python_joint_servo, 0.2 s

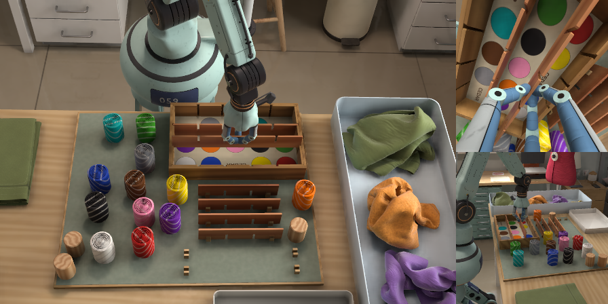R joints -26 10 125 -5 38 32, 312 166 921, -3 0 -100, 100 -3 -3, 0, tips 0 -11 146, 4 4 145, -6 4 144. Torso joints 241. Base. Camera 1279 6 2206, -58 8 -81, 7 100 5
arm.servo_j([-0.460, 0.175, 2.184, -0.094, 0.666, 0.562])
arm.gripper.move(0.000)
arm.move_thumb(0.000, -0.011, 0.146)
arm.move_index(0.004, 0.004, 0.145)
arm.move_middle(-0.006, 0.004, 0.144)
torso.move(0.241)
base.move(0.000, 0.000, 0.000)

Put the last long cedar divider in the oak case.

arm.servo_j([-0.457, 0.205, 2.194, -0.099, 0.625, 0.565])
arm.gripper.move(0.015)
arm.move_thumb(0.000, 0.009, 0.134)
arm.move_index(-0.018, -0.010, 0.126)
arm.move_middle(0.016, -0.009, 0.127)
